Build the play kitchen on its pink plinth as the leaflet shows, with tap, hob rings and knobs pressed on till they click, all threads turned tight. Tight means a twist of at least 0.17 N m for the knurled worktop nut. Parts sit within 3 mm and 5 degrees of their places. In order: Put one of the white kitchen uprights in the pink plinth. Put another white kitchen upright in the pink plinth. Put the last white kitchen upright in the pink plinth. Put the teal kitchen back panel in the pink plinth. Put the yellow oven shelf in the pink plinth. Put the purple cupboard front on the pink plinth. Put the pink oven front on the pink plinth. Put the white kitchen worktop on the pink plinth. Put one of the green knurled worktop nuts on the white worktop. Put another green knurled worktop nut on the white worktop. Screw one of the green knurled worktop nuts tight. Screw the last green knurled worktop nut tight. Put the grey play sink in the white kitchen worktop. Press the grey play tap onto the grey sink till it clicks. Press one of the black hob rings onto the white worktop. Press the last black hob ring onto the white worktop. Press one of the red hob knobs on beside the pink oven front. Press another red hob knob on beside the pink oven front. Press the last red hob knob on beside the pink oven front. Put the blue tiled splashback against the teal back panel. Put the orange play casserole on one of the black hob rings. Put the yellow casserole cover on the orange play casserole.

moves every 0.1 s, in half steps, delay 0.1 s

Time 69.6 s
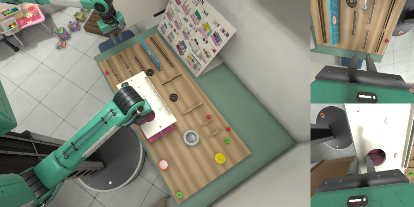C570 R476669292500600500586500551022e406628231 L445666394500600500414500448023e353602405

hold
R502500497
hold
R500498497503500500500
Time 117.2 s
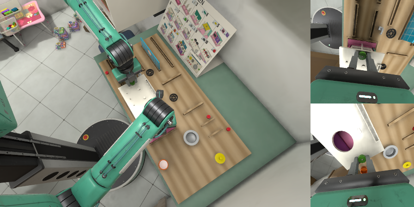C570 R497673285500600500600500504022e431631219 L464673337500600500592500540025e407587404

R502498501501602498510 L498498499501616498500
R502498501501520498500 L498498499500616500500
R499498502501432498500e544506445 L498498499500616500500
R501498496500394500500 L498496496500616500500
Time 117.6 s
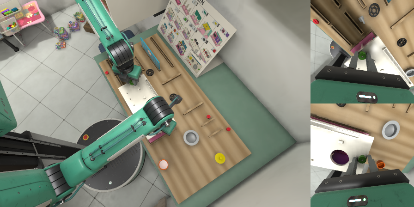C570 R497673285500600500586500450032e421631233 L464674338500600500589500454024e416578405

R499498494500386500500e583498413 L498496496500616500500e542452494
R497498498502384501500 L498496496501616498500
R496500499502384501500 L500496497501608498500
R497498500500386500500e592478434 L501496498500566500500
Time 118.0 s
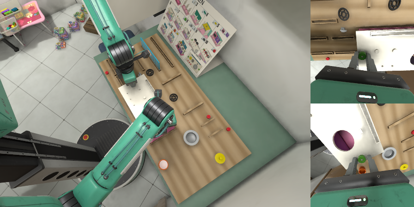C570 R497673285501600501595499532032e437631214 L464674338500600500521500402024e424567405

R498498499500384500500 L501498498500524500500
R500498497500384500500 L500498497500506500500
R498498499499400502487
R499498502500484503500
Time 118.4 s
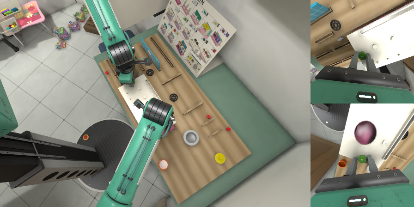C570 R497673285501600501535499594032e457625200 L464674338499600501492501400023e427564404

R499498502502572501500e451520528
R497498500501610498500
R499498502501618498495
R499498502502620501500
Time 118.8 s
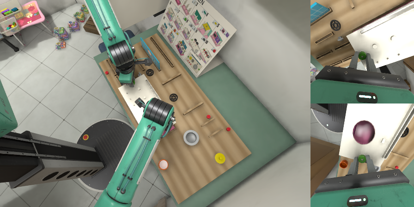C570 R497673285500600500559500581024e451627203 L464674338499600501491501400023e427564403

R499498502503622500500e412520577 L500498497498500499500
R499498502501620498500
R500498500500620500500e421508591
R500498500500620500500
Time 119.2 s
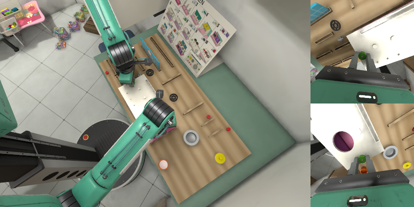C570 R497673285500600501600500505023e432631219 L464674338500600501491501400023e427564403

R500498500500604500510e438494589
R500498500501522498500
R498498499500434500500e544504445
R499500494500394500500
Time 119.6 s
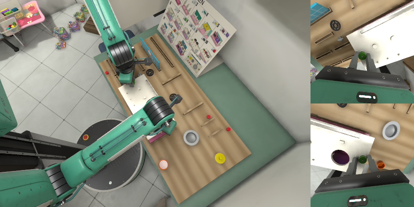C570 R497673286500600501587500450033e421631232 L464674338500600500491500400023e427564403

R499500494500386500500e581498413
R497500498500386500500
R497498500500386500500
R498498499500384500500e593478433
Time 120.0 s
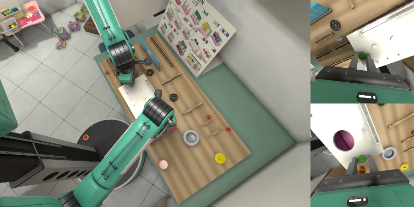C570 R497673285501600500595499532033e437631214 L464674338500600500491500400023e427564404

R498498499502384501500
R498498499500386503500
R498498499499402502487
R498498499500484500500e519492494
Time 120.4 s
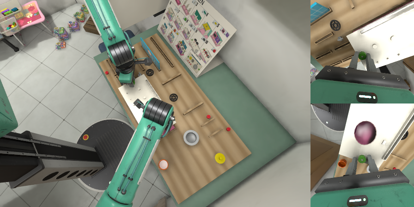C570 R497673285500600501535499594033e457625200 L464674338500600500492500400023e427564404

R497498500502572501500
R496498502502610501500
R497498500501618498500
R499498502501618498496e411526568
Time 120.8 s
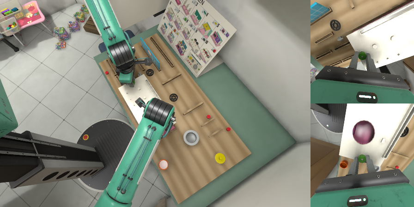C570 R497673285500600501560500580023e451627203 L464674338499600500492500400023e427564404

R499498502500620500500
R499498502500620500500e416514585
R500498503501620498500
R500498500501620498500e423500595
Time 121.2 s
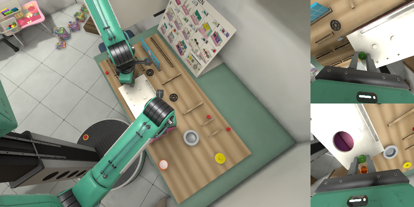C570 R497673285500600500600500504025e432631219 L464674338500600501492500400023e427564403

R501498498500610500500
R500500497500568500500
hold
hold
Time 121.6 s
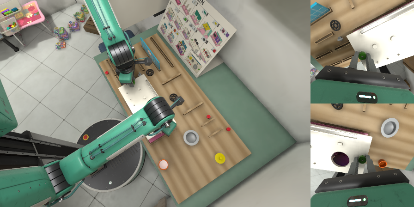C570 R497673285500600501577501436024e418631236 L464674338500600500492500400023e427564403

hold
hold
R498498496500456500510e531506458
R497498498498408499509
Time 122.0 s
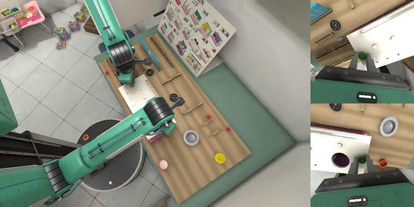C570 R497673285500600501576500435023e418631237 L464674338500600500492500400023e427564404

R500498497498392499500e575504414
R500498500500388500500
R498500499502390501500
R498500499500390503500e587486428
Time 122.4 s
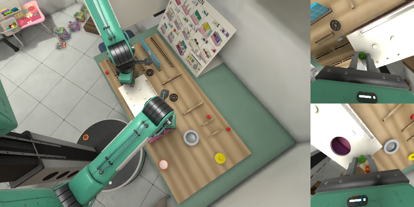C570 R497673285501600500600499506032e432631219 L464674338500600500492500400023e427564404

R498498499500390500500
R500498497500390500500
R498498499500390500500
R498498499502406501487e579472462
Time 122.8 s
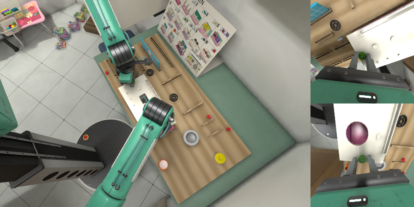C570 R497673285501600500561499579032e451627204 L464674338500600500492500400023e427564404

R498498499502486501500
R498498499502572501500
R496498502500610500500
R497498500498618499500e415528563
